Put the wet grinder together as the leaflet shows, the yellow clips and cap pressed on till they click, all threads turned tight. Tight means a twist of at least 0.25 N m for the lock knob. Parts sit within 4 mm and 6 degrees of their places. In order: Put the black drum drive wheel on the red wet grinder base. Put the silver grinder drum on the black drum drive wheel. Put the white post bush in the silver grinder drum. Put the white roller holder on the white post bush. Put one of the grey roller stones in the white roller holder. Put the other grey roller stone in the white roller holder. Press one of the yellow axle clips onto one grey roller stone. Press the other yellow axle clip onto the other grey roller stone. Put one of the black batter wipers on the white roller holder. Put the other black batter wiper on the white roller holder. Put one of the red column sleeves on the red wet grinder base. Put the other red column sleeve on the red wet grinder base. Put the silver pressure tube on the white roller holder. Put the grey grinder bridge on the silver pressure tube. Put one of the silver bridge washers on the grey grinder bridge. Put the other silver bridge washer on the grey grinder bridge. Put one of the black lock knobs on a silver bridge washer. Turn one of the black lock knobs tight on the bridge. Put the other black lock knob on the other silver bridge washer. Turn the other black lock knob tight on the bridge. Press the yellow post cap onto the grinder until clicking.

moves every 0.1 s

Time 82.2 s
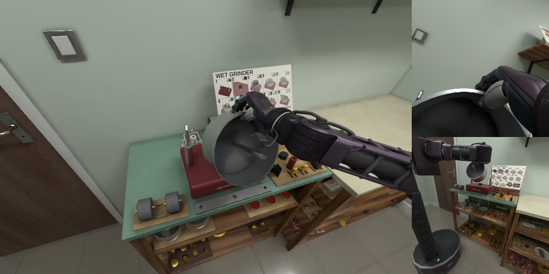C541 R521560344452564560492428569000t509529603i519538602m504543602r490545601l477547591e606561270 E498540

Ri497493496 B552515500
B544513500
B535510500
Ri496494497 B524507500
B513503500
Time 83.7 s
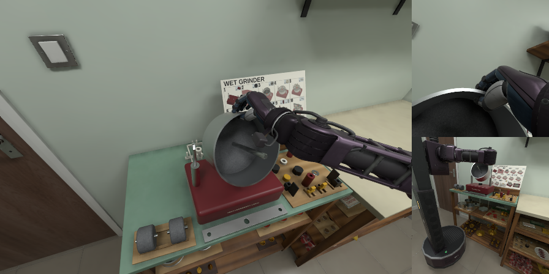C541 R521560345452564560492429570000t508529603i519539601m504544602r490546601l477547591e605561274 E498540

R499498502495501496500
R498499503494502495500
R498499502492501495500
R499500502490501495500
R498501503487500495500
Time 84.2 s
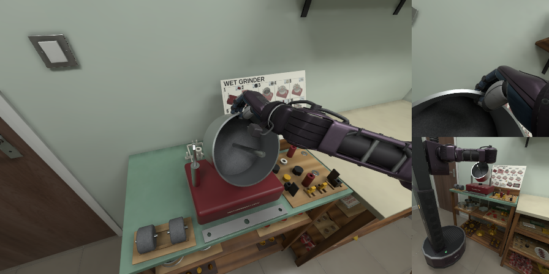C541 R521562347458575552489439579000t508530603i519539602m504544602r490546601l477547591e602558277 E498540

R498503505485500495500
R498504506483499495500
R498506506482499494500
R497507505482500494500
R497507505482500494500
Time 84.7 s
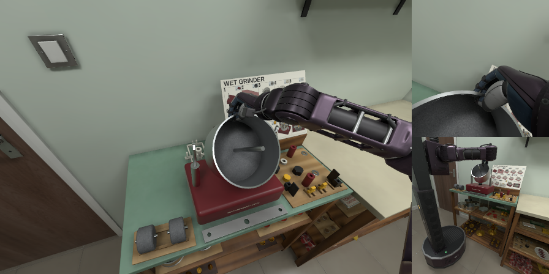C541 R520569351464589528484465592000t508531603i519540602m504547603r490548602l477547591e598553283 E498540

R497507505481500494500
R497507504481500494500e485488514
R497508504481500494500e484489514
R498508504481500494500e483493515
R498509505480500494500e480492516
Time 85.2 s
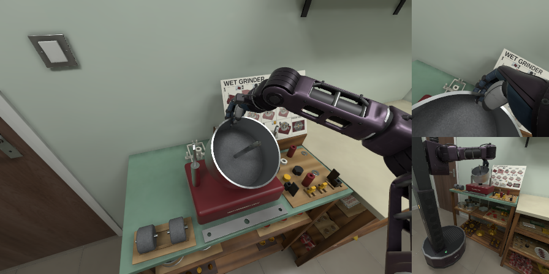C541 R519576353472596500482494598002t509532602i520542603m504550604r490550603l477547591e591550290 E498540

R497509505480500494500e478494517
R497510506479500493500e475495518
R496510506479500493500t508528484r500493497e473490517
R496511507479500493500e469489518
R496510508480500493500e466490518
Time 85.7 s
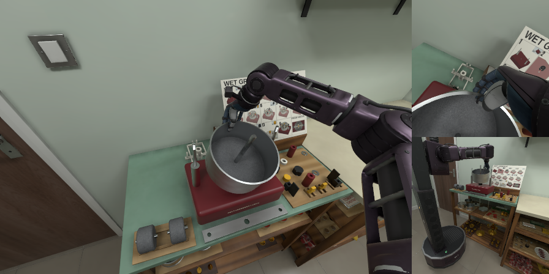C541 R518584357480594472482525595003t509533601i521545604m504553605r489554603l477547592e580547298 E498540

R496510509479500493500e462490517
R496511509479500493500t508527485i496485492m500488495r501492497l500499500e458491517
R496509508481500493500e457493515
R497508505483500493500e457495513
R497507503485500494500i500480491r501490497l501498499e458494510
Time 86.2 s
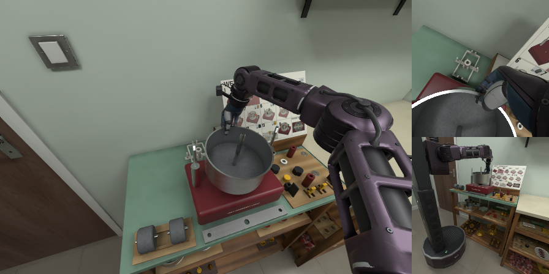C541 R517592361487584448485550585008t510534601i515551605m503557607r489557604l477547592e563545305 E498540

R497504503488500495500e460493507
R498500502489500496500e465494505
R499499500490501496500
R499497499e481501503
R499496497494500497500t506526486i499477490r501490497l499500500e491507501
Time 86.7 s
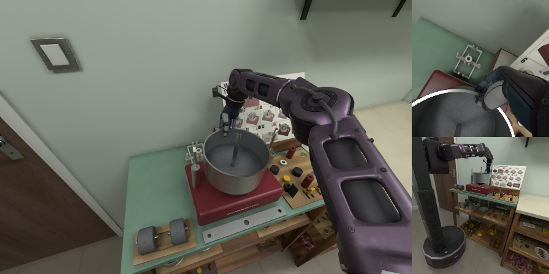C541 R517596363490580440487558580008t511534601i517551606m503558607r489558604l477546591e551542307 E498540

Re498510501
Re498510501
Re498510501
Rl501499500
Re498503501
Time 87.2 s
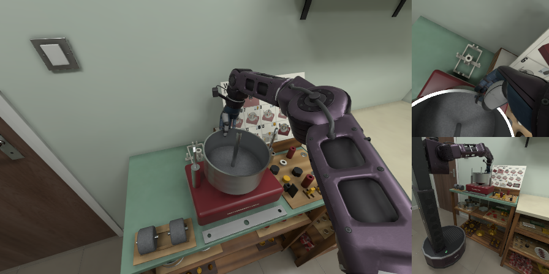C541 R517596363490579439487559579008t511533601i518551606m504558607r489557604l477546591e549541307 E498540

Re503504500
R500496494e508504500
R501496494e510504500
R502497494e508503500
R501497494
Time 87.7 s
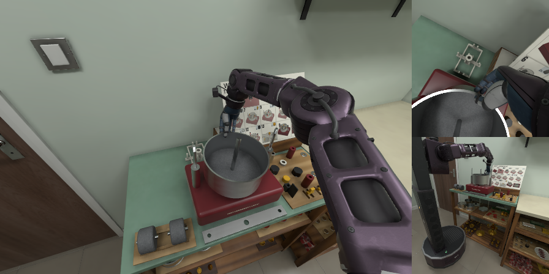C541 R517596362490579439487559579007t510532602i518548605m503555606r489554603l477546591e550541308 E498540

R500499495t506528484i498480490m501486495r501494498
R499502496
R499504497
R500505496t507531482i498481491m500488495
R500505496
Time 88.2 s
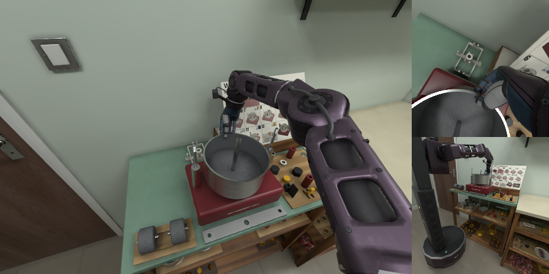C541 R517597362490578438487560579006t510533602i518548605m504555606r489554603l477546591e550543308 E498540

R500506496
R500507495
R500508495497500499500
R500508495m500489496r501497499
R500508494
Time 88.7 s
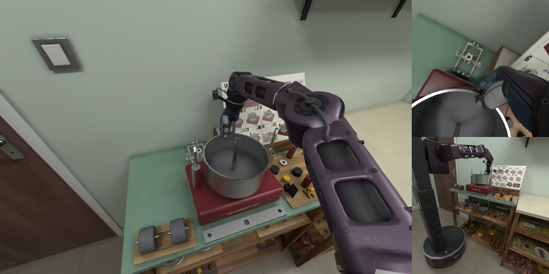C541 R517598363490578439487560579005t511533602i518548605m504554605r489553602l477546591e549544309 E498540

hold
hold
R501505494
R500504495
R500503496
R500502497
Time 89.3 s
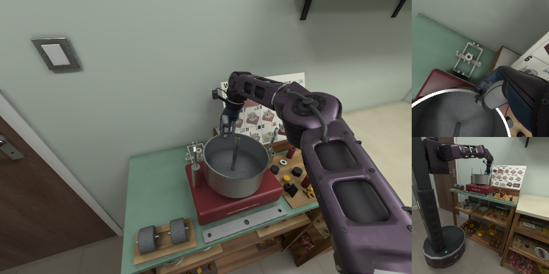C541 R517598363490578438487561579005t511533602i517548605m504554606r490554602l477546591e548544309 E498540

R500502498
hold
R499501498
hold
Rt507530481i499480490r500498500
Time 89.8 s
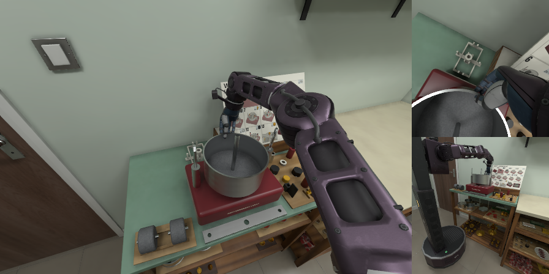C541 R517598364490578438488561578005t510533602i517548605m504554606r490553602l477546591e546545309 E498540

R500500497
hold
R499495500496500498500
Re496499500
R498495499498500499500e507502500
R499496498e518505500
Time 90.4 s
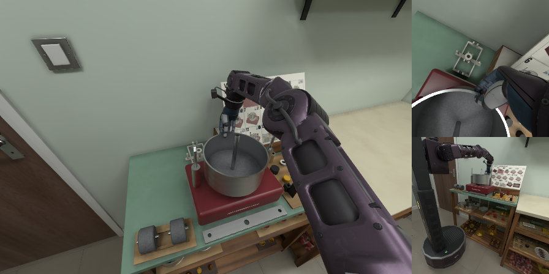C541 R517598364491577437488563577006t510533602i518548605m504555606r490554603l477546591e540543309 E498540

Re520506500
Re520507500
Re520507501
R499495500496500498500
Re500501500
